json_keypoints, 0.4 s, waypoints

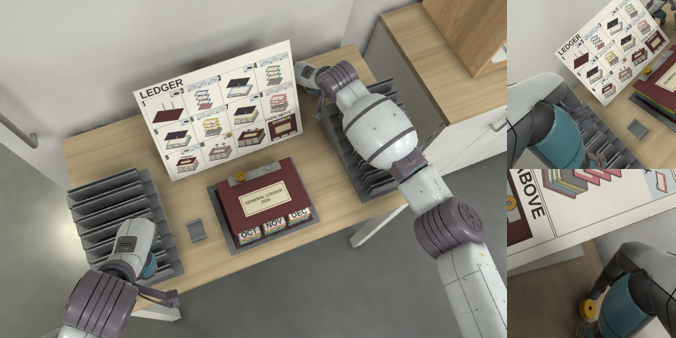R 1082 -293 21, 20 -36 -91, 86 51 -1, 23, tips 21 28 153, 22 88 155, 9 54 93. L 687 271 268, 0 1 -100, -96 27 0, 22, tips 21 -28 153, 22 -88 155, 9 -54 92. Base. Camera 464 124 1114, 35 -13 -93, -36 -93 -1
{"right": {"points": [1058.1, -249.8, 130.6, 1063.9, -304.2, 21.7, 1100.6, -282.6, 21.2], "thumb": [21.0, 28.1, 153.4], "index": [22.2, 88.0, 154.9], "middle": [8.7, 54.1, 92.8]}, "left": {"points": [687.3, 270.6, 388.0, 666.9, 277.1, 268.0, 707.7, 265.6, 267.9], "thumb": [21.2, -28.2, 153.0], "index": [22.1, -88.1, 154.7], "middle": [8.8, -53.8, 92.3]}, "base": [0.0, 0.0, 0.000]}

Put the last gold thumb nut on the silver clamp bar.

{"right": {"points": [1058.6, -250.3, 130.6, 1065.8, -303.9, 21.7, 1099.3, -284.2, 21.2], "thumb": [21.0, 32.5, 153.4], "index": [22.2, 85.9, 154.7], "middle": [8.7, 54.1, 93.5]}, "left": {"points": [687.4, 270.6, 388.1, 667.1, 277.1, 268.1, 707.8, 265.6, 268.1], "thumb": [21.4, -28.8, 153.0], "index": [22.1, -87.7, 154.6], "middle": [8.8, -53.4, 91.7]}, "base": [0.0, 0.1, 0.000]}
